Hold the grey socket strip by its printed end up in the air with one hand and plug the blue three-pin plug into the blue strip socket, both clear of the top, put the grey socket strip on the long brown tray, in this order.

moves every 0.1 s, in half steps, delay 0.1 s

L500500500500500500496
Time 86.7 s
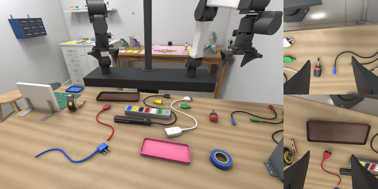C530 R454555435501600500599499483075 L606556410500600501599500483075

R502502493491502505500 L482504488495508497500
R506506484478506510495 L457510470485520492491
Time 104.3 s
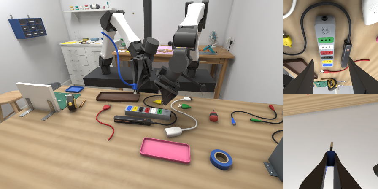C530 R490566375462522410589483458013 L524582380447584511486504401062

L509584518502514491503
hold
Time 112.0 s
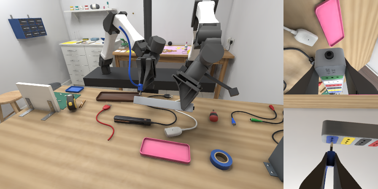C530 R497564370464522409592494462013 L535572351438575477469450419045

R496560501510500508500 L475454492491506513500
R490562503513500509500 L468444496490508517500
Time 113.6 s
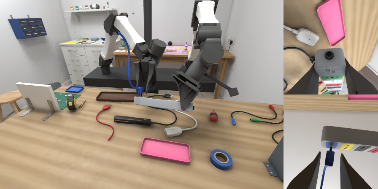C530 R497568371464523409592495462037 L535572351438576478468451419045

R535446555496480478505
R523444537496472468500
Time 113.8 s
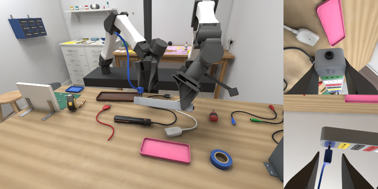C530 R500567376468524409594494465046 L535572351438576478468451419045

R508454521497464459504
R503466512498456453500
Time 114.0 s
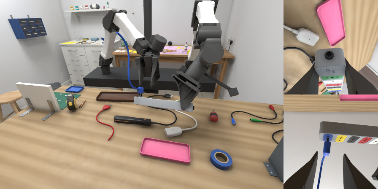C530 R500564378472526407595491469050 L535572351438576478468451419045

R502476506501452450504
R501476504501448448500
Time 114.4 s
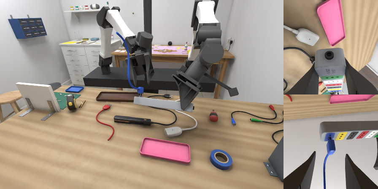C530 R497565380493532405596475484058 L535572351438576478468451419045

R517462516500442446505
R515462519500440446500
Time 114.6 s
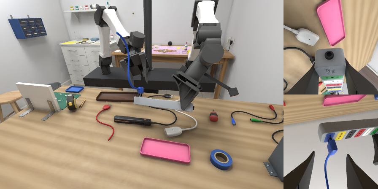C530 R495565380509534406593464496063 L535572351438576478468451419045

R513466519500440446503
R518482520504440447500
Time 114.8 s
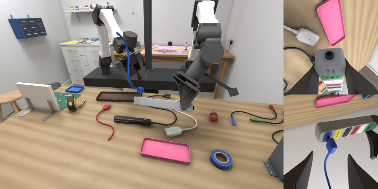C530 R494564380522533408589455505066 L535572351438576478468451419045

R522494519507438450500
R527484509503438451500
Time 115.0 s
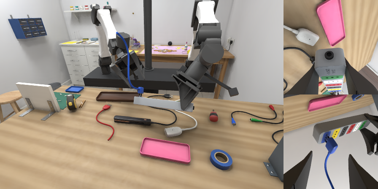C530 R493565381534532412583446513066 L535572351438576478468451419045

R529470500497440451503
R521478494497442451500
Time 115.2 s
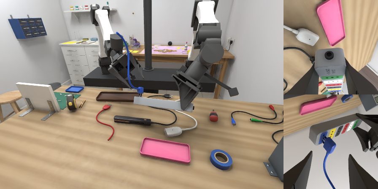C530 R494562380547528416575438522069 L535572351438576478468451419045

R513494494502442452500
R505500497504442453500
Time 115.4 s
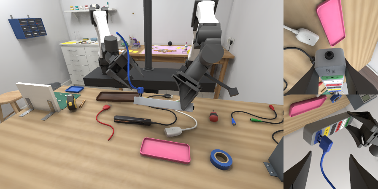C530 R494563379555525421569433527069 L535572351438576478468451419045

R501496496504442453503
R498490494502442452500
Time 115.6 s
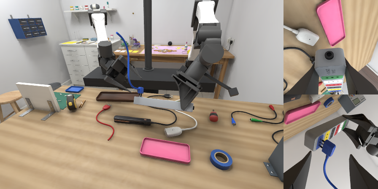C530 R492565378565522427560426532072 L535572351438576478468451419045

R497490495500442452500
R495492497500440452500
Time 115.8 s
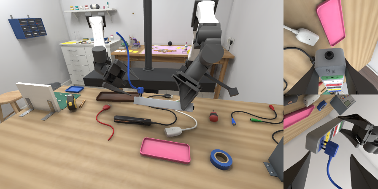C530 R491566377574516435549420536072 L535572351438576478468451419045

R489500497502442454503
R483516490504448460500
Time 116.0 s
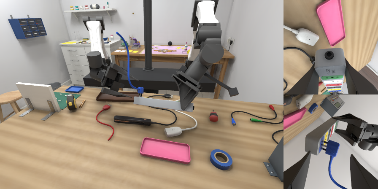C530 R490567375582508443536416540075 L535572351438576478468451419045

R479528485504456468500
R482526488502468477500
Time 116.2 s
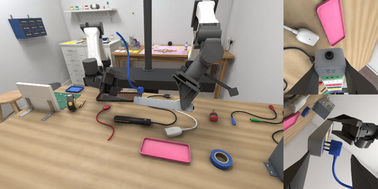C530 R489569373588501452524412542075 L535572351438576478468451419045

hold
hold
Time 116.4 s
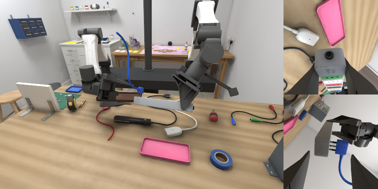C530 R487572371590497457517411541075 L535572351438576478468451419045

hold
hold
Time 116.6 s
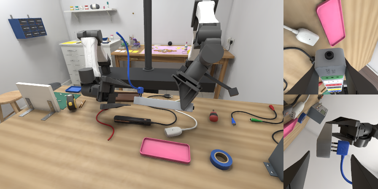C530 R487572372591496460514410541075 L535572351438576478468451419045

hold
hold
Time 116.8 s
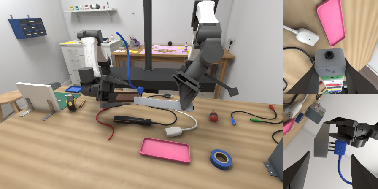C530 R487571372592495461513410542075 L535572351438576478468451419045

hold
R514496496498500499500 L475464490489506507500
R527490493498504499500 L465464495489508507500
R537488490498506499500 L456464497489510507500
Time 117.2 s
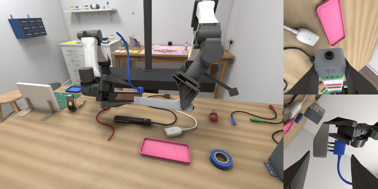C530 R487571372592495461513410542075 L535572351438576478468451419045

R542486489497508497500 L449464501489512507500
R545486490497508497500 L447464502489512507500
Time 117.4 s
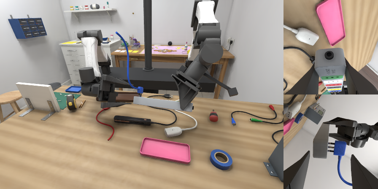C530 R489571372592495461513410542075 L534572352438576479468451419045

R540488487497510497500 L451464501
R527488486 L460464496489508507500
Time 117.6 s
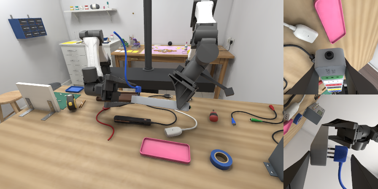C530 R492571373592494461513410542075 L531572353438576480466451420045

hold
hold
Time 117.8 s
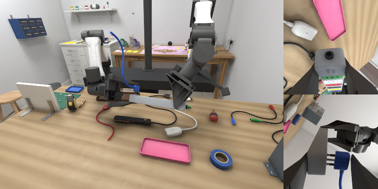C530 R495570372591494460513410542075 L529572354437576481464451421045

hold
R501496487498504499460
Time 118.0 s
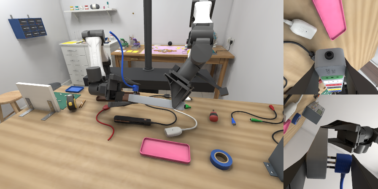C530 R495570372591494458513410542075 L528572354437576482464451421045

R501500487498504499460
R503500489496502499460
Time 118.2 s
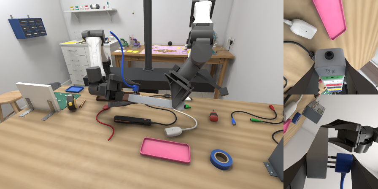C530 R495570372590494458514410541067 L528572354437575482464451421045

R504490493495500497460 L486466485489502507500
R504490493495500497460
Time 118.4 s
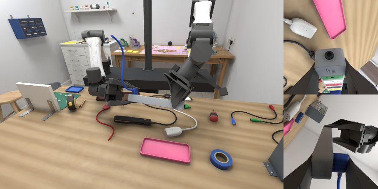C530 R495572371590495456515410541055 L528572354437575482464451421045

R504488493495500497460
hold
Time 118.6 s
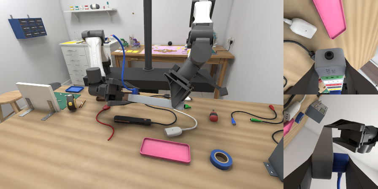C530 R495572371590495456515410541055 L528572354437575482464451421045

R505488495495500497518
hold
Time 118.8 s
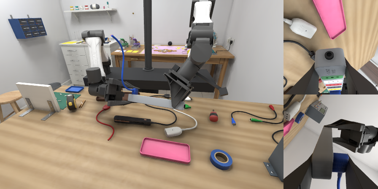C530 R495572371590495456515410541055 L528572354437575482464451421045

hold
hold
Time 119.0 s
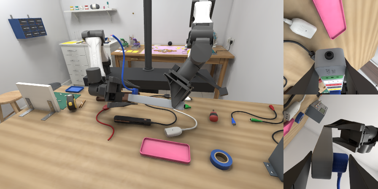C530 R495572371590495456515410541073 L528572354437575482464451421045

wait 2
R473476522491494498500
R439464543489492497500
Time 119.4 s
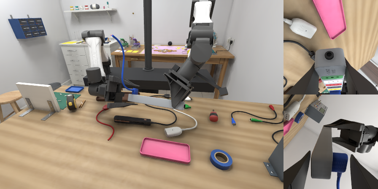C530 R495572371590495456515410541073 L528572354437575482464451421045

R400458537491498498500
R370448516494508500500 L481466491491502506500
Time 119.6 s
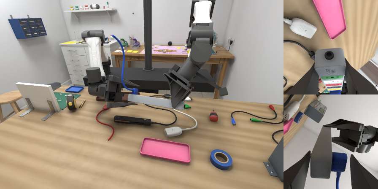C530 R494572372590495457515410542073 L528572354437575482464451421045

R353420486487520499500 L466468520498494509500
R352398467481526499500 L446470554507486511500
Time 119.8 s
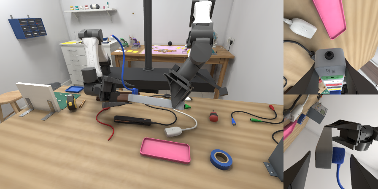C530 R485572374590496456515409539073 L528572354437575482464451421045

R359392468479526499500 L423478591517480510500
R360396472482528501500 L406484621523478510500
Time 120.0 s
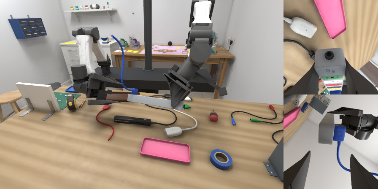C530 R474567371586494449518411541073 L527573355437576482465452419045

R357400478484528502500 L396482629525476510500
R354402481484530502500 L395484624523474510500
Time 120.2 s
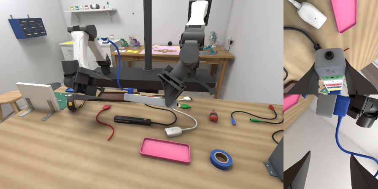C530 R461560368581492442522413544073 L520576368438578488468461414045

R352398488486530504500 L399490616525468510500
R350396495485530504500 L400494614525464510500
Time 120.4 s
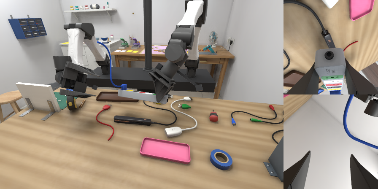C530 R453557367577490437526414544073 L515577376439579491470466411045

R347396502485530504500 L402496613525464508500
R353396509483528505500 L403496617525466508500
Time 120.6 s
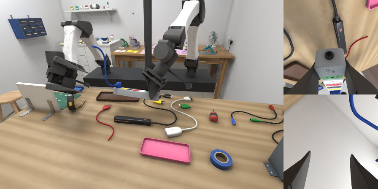C530 R439551366570489429531416544073 L507580388441580495475476406045

R387414510486520504500 L407504616524468504500
R432434510 L410514613525468501500
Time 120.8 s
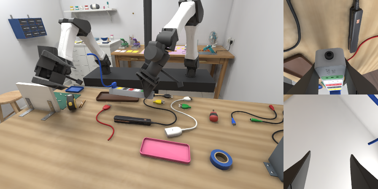C530 R431547366565487425535417544073 L503582395442581498479482404045

L407510610524468504500
L401506608520470505500
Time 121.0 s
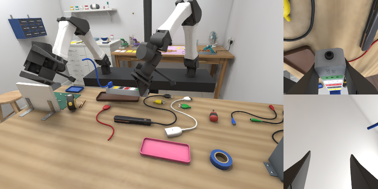C530 R422543366561486422538419544073 L497584405444583501483489402045

L400510597515476508500
R508468506497496503500 L406524590511482510500
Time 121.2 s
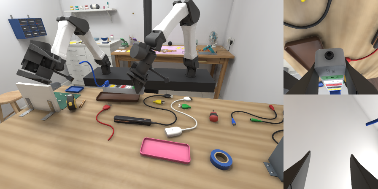C530 R421542366560486422538419544073 L492585413445583503487495401045

L431552568510488506500
L457576547508492500500
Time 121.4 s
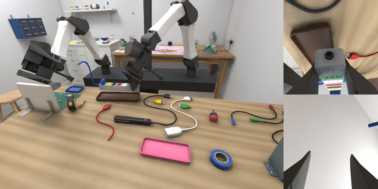C530 R421542366561486422538419544073 L486586421444583504490498401045

L478570525
L484550509
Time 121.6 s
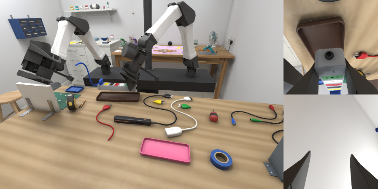C530 R421542366561486422538418544073 L482590426445583506491501400045

L483522498
hold
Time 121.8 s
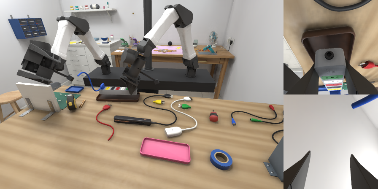C530 R421542366561486422538418544073 L484596428448585508492504400045

hold
hold
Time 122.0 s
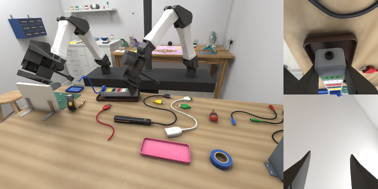C530 R421542366561486422538418544073 L484597428449585507493504400045

hold
hold
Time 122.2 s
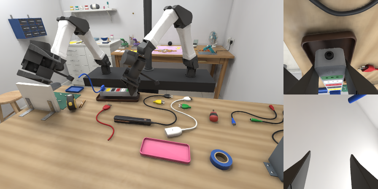C530 R421542366561486422538418544073 L483597428448585507493504400045

hold
L470500496502500514500
L462506496505500517500
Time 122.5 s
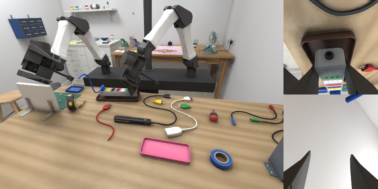C530 R421542366561486422538418544073 L483597428448585507493504400045

L462512496505500519500
L464520497
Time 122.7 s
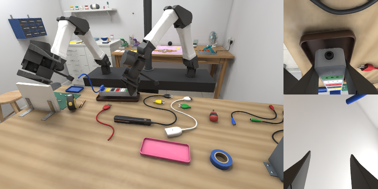C530 R421542366561486422538418544073 L483597427447584506494504400045

L471524501506502515500
L478524504505502511500
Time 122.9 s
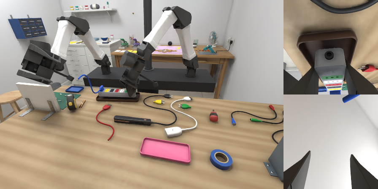C530 R421542366561486422538418544073 L481599427445584507494505400045

L480520503
hold
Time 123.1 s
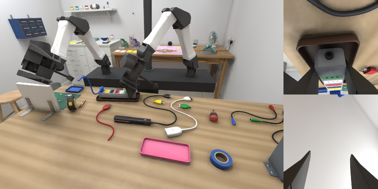C530 R421542366561486422538418544073 L481601428446584508494505400045

hold
hold
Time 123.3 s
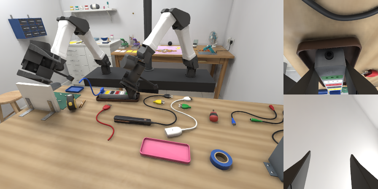C530 R421542366561486422538418544073 L482602428446584508494505400045

hold
hold
hold
